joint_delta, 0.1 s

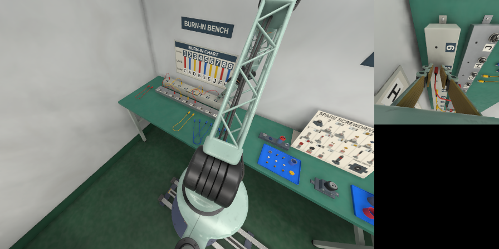R joints 82 52 102 61 31 -129, 299 -799 908, 46 -7 -88, 13 99 -2, 26. Torso joints 224. Base. Camera 23 147 1648, 36 -52 -78, -82 -57 0

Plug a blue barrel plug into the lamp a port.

R504485504482507517500 B500500500
